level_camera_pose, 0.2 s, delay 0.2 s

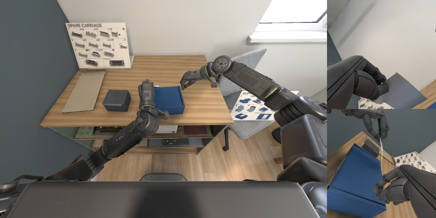R 111 412 432, -23 97 7, -94 -24 23, 0, tips 12 44 103, 22 42 103, 3 41 105, -10 42 102, -23 44 91. L -61 360 389, -6 49 87, 3 87 -49, 0, tips 12 -35 104, 18 -43 105, 3 -45 105, -10 -40 101, -23 -40 92. Base. Head 0 54. Camera 1339, 0 82 58, 100 0 0
R528603358477597507406476523000t500500500i500500500m500500500r500500500l500500500 L485590347494549587503587451000t500500500i500500500m500500500r500500500l500500500 B500500500 E500500

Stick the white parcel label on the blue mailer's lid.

Rt496492503i500501501m500501500r500501500 L502594353491550586505587450000t501488495i499508496m501503498 E500499
